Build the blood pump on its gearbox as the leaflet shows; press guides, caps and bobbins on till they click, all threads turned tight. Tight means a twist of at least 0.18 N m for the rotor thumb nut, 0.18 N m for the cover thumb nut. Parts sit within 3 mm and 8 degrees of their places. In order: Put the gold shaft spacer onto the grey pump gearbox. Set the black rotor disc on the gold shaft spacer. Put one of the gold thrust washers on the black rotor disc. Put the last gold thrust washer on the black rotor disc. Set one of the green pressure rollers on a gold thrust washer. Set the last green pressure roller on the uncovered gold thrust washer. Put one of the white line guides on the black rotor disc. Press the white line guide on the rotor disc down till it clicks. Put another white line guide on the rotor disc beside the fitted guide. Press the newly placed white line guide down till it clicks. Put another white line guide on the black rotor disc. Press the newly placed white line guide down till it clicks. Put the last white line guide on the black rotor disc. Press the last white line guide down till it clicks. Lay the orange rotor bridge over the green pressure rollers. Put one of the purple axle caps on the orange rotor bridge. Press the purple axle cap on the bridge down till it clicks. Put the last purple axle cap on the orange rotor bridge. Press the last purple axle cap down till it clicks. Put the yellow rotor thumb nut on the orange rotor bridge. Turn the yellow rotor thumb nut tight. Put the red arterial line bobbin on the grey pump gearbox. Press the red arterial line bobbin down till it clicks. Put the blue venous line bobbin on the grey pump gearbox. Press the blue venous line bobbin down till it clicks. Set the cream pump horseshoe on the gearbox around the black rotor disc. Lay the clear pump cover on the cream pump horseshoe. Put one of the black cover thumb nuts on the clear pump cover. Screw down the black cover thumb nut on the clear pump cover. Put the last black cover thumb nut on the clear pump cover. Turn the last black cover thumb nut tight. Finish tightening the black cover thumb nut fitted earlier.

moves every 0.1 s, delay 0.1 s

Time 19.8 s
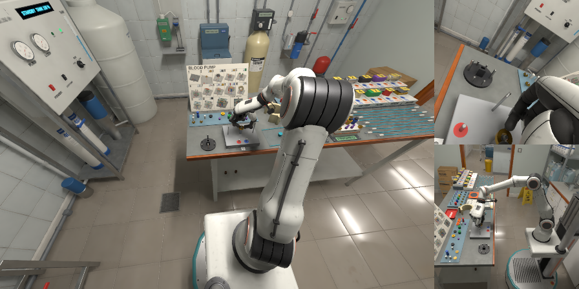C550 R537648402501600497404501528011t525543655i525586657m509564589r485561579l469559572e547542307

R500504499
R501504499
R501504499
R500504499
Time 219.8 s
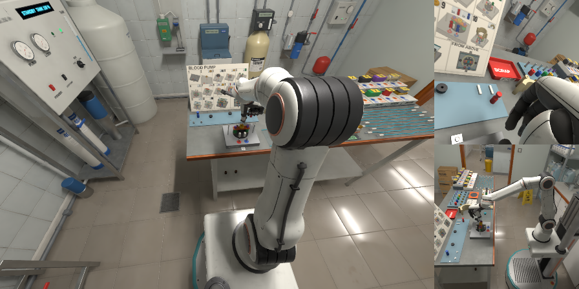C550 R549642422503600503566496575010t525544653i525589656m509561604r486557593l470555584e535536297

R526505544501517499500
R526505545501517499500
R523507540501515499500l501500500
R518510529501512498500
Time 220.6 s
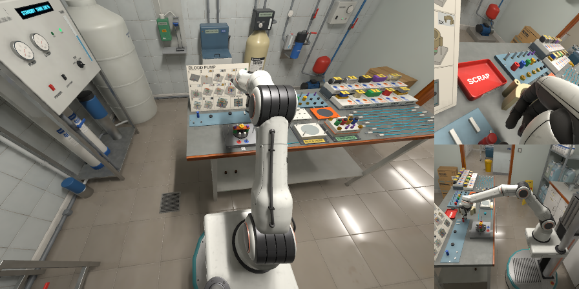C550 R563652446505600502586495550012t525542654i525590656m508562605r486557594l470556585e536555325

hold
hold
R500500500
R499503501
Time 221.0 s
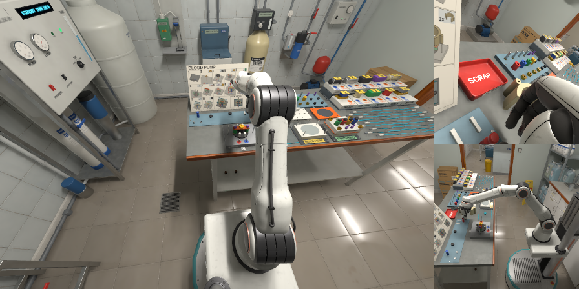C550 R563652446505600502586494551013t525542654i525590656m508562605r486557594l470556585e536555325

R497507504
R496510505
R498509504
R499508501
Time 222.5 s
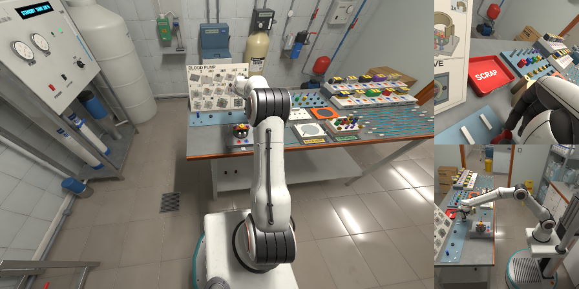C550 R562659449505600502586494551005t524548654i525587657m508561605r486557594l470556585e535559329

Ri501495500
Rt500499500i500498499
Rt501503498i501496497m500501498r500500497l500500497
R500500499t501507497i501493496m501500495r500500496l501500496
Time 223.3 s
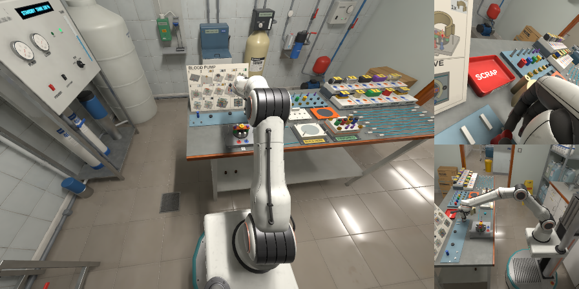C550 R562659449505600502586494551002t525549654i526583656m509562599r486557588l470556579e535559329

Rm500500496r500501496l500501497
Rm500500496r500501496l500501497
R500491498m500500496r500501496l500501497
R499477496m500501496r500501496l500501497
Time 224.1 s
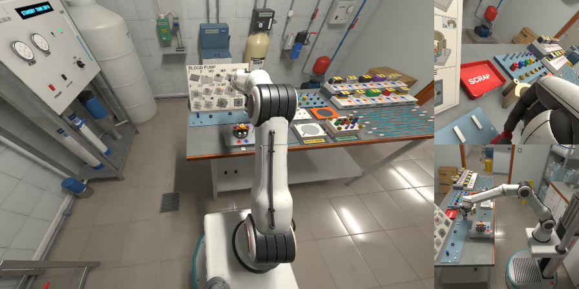C550 R558646440505600503587494549003t525549654i525583656m509563590r486559580l469559573e533548317

R480483452499505500500r500502499
R479485451498505500500
R479485451498504500500
R480485452498504500500
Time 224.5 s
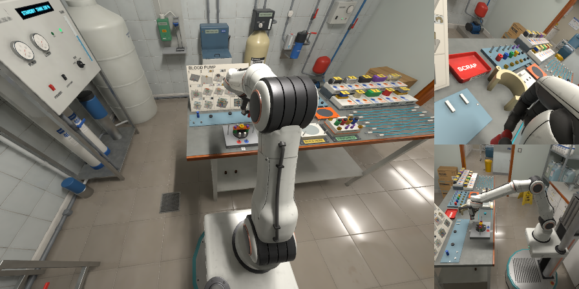C550 R549638420506600504590493543003t525549654i525583656m509564590r486561579l469559572e531538300

R479484451498505501500
R479485452499505501500
R481490454498505500500
R482499457498505500500
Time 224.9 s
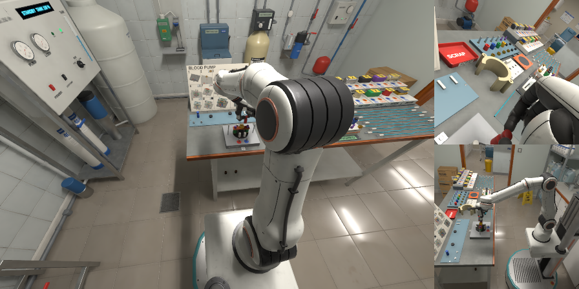C550 R541632402506600504592493538003t525549654i525583656m509564590r486561579l469559572e531533288

R486511466
R490522475
R493529484498501501500
R497530491
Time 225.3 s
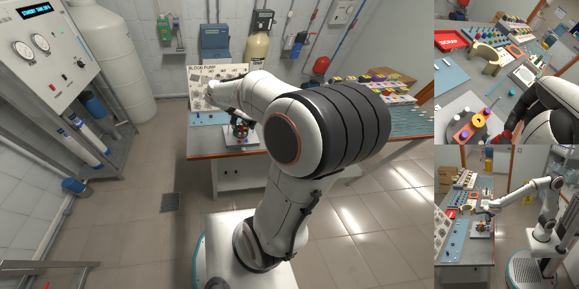C550 R535638386507600503594493533003t525549654i525583656m509564590r486561579l469559572e531531280

R499521497
R500509499
hold
hold
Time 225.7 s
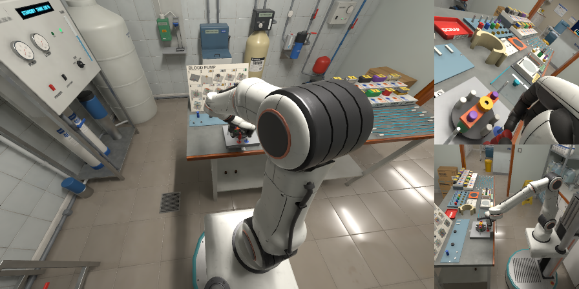C550 R534645385506600502594494533003t525549654i525583656m509564590r486561579l469559572e530531283

R501499499
hold
R501499499
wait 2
R501500499
R501502499
R501504499499500499500
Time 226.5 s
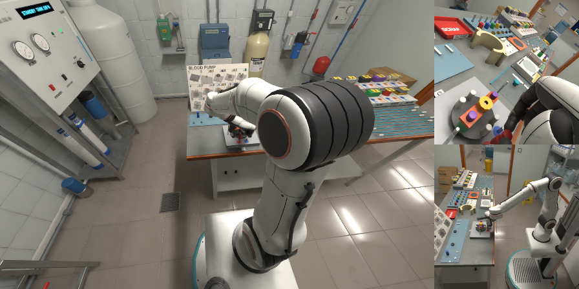C550 R534645385506600502594494533003t525549654i525583656m509564590r486561579l469559572e530531282

R501505500
R501505500
R501505499
R501505499
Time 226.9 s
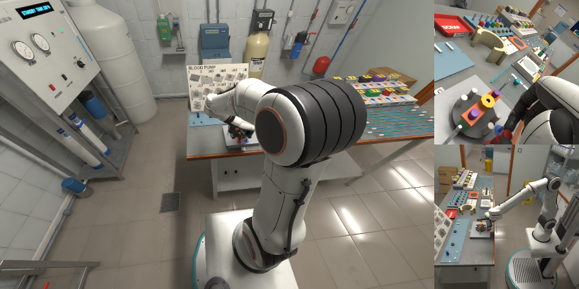C550 R534647385507600501594493533003t525549654i525583656m509564590r486561579l469559572e529532284

R500505499
R500505499
R501504500
R501504500
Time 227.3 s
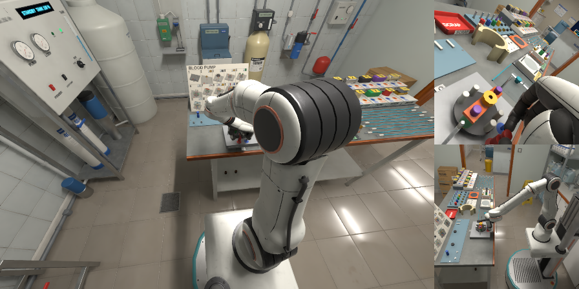C550 R534650384507600501594493533003t525549654i525583656m509564590r486561579l469559572e529532286

R501505499
R501505499
R501505499
R501505499
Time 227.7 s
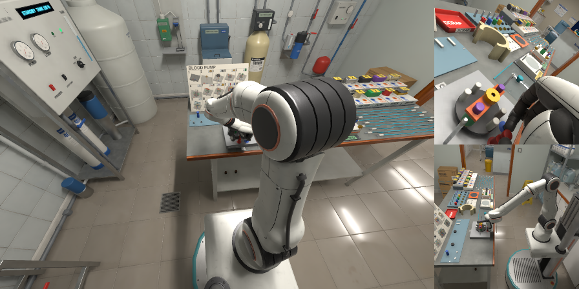C550 R534652385507600501594493533003t525549654i525583656m509564590r486561579l469559572e529533287

R501499499
R501498499
hold
hold
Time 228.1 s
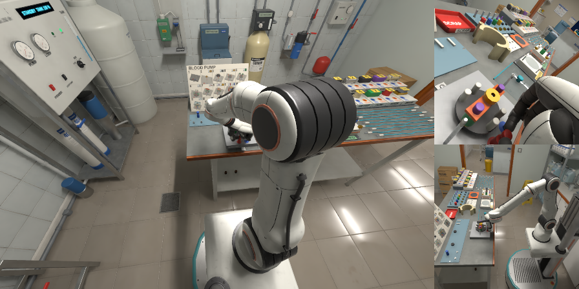C550 R534652385507600501594493533003t525549654i525583656m509564590r486561579l469559572e529533286

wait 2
R501499499t500504499i501496498
Rt499500500i500499500
Rt500499500i500501500
R501498499t500498500i500502500
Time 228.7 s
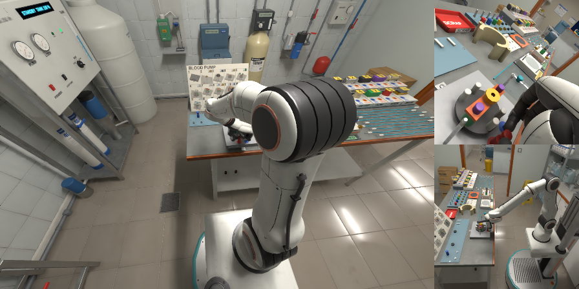C550 R534652384507600501594493533003t524549654i525583657m509564590r486561579l469559572e529533286

R501494500
R500491500
R500493499
Ri499502500m500499505r500499502l500499502
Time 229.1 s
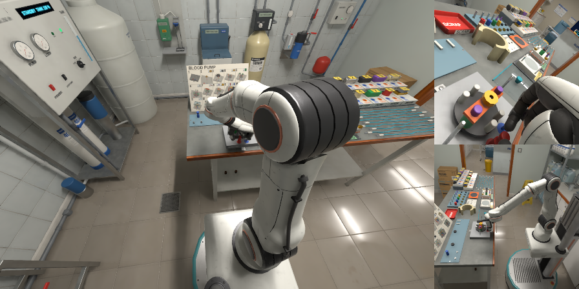C550 R534650385507600501594493533006t524547654i525585657m509564590r486561579l469559572e529532285

Rm500499508r500497509l501497508
Rm500500508r500498506l500498505
Rm500500509r500496506l501497505
Rt500500501m500499507r500497505l501498504
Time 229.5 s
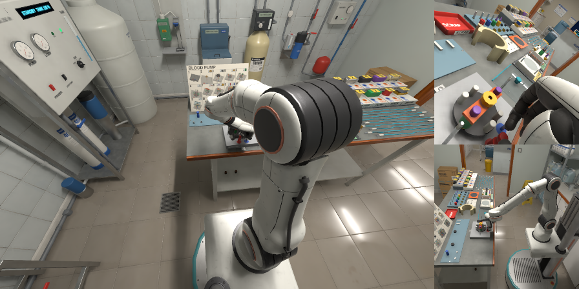C550 R534649384507600501594493533007t524547654i525587657m509563598r486559586l469557578e529532285

Rt500505501i501495500m499499507r500499507l501499506
hold
Ri501494500
Rt500499500i500494500
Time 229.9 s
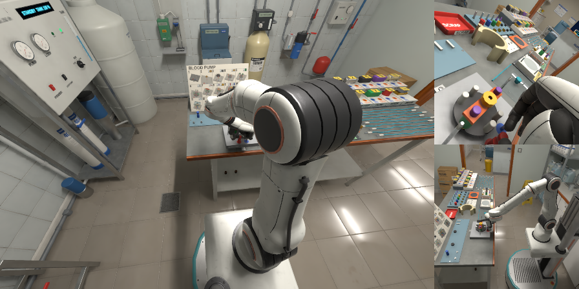C550 R534649384507600501594493533001t524550655i526584657m509562605r486557593l470555584e529532285

Ri500494499
Rt501503498i501496498
R501502499t502513494i502490494m500500496r500501497l501501497
R501505498t502516492i503487492m500500495r500500496l501501496
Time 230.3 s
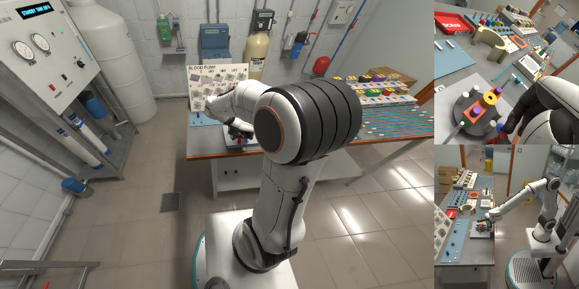C550 R534649384507600501594493533001t524549655i526580657m509561605r486557593l470555584e529532285

R502507497t502517492i503485491r500500496
R502509496t502519491i503483490m500500495r500500496l501501496
R502511496t503522489i503480488m500500496r500500496
R502513496t503524488i503478487m501500496r500500496l500501497
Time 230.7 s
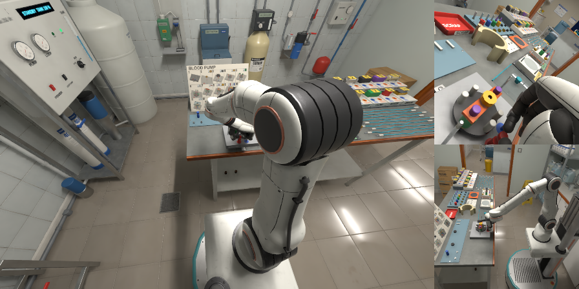C550 R534650385507600502594493533001t524549654i526581656m509562599r486558588l470557579e529532285

R503514495t504526486i505476485m500500496r499501496l500501497
R503515495t504526487m500500496r499501496l500501497
Rm500500496r500501496l500501497
R503516495m500501496r500501497l500501497
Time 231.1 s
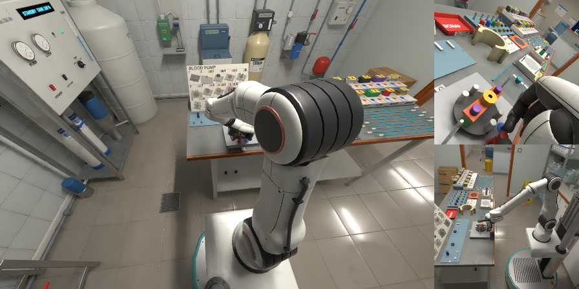C550 R534650385506600503594493533001t524549653i526581656m509562594r486558583l470558575e529532285

hold
Rm500502498r499502498
hold
R503516494
hold
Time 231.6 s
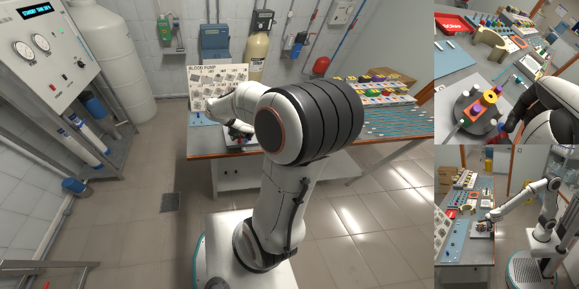C550 R534651385506600503594493533002t525549653i526581656m509564590r486560580l469559573e529532285

hold
hold
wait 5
R501501500t501514495i502487494
R501502499t499500500i500499500
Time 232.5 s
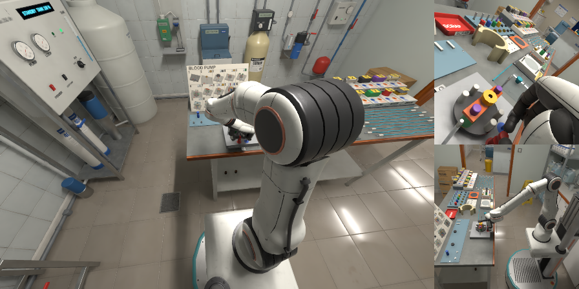C550 R534650384506600502594493533002t525549654i526581656m509564590r486560580l469559573e529532285

R501503498t500499499i500501499
R501501498t500498499i500502499
Rt501497500i500503500
Rt500496500i499504500m500500501r500500501l500500501
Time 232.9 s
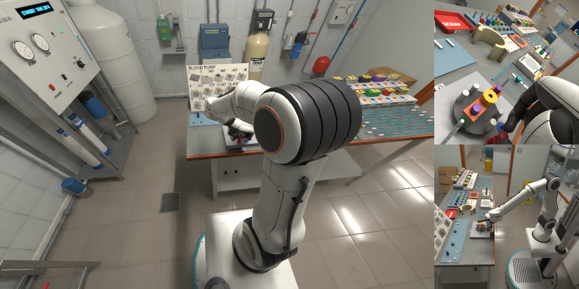C550 R534650384507600501594493533004t524547653i526583656m509564590r486560580l469559573e529532285

Rt500496501i499507501m500499507r500497504l500500504
Rm500499508r500498508l500499505
Rm500500508r500499506l501498505
Rm500500508r500500504
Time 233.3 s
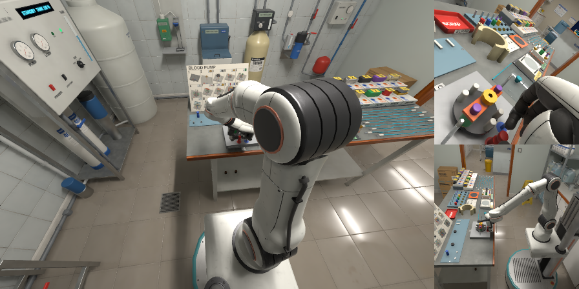C550 R534650384507600501594493533011t524544654i525589656m509563598r486558587l469558578e529532285

R500492499t500499500i499502500m500499507r500500503l501497505
R500478500m500500503r500500503
R494468506500499500500i500501500m500500502r500500503l501498504
R484467515500498500500m500500502r500500503l501500503
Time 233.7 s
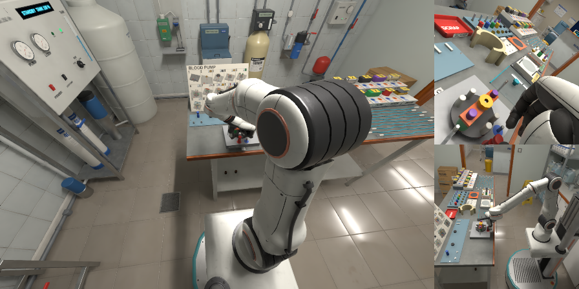C550 R533642385507600501594493534013t524543654i524591657m509563603r486558590l469555583e530531282

R474478525500495500500r500500503
R468493532500491500500
R465505535500489501500
R463508537500489501500
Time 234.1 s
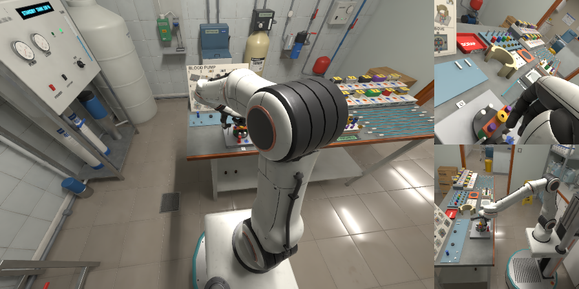C550 R522637396507600501590493542013t524542654i525591657m509562605r486558593l470555585e527533287

R463509537500490501500
R463509536501491501500
R462509536502490501500
R462509537502490501500
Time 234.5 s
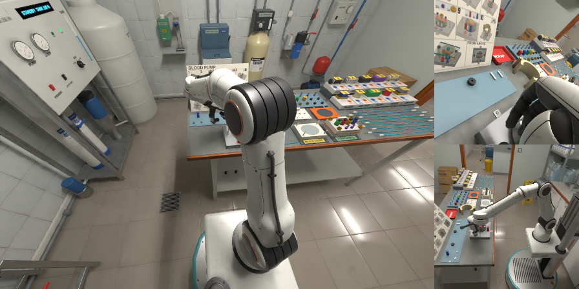C550 R503641414506600502582494556013t524542654i525591657m509562605r486558593l470555585e517541303

R463509537501490501500
R463509536501490501500
R463509536501491502500
R463509536502491502500
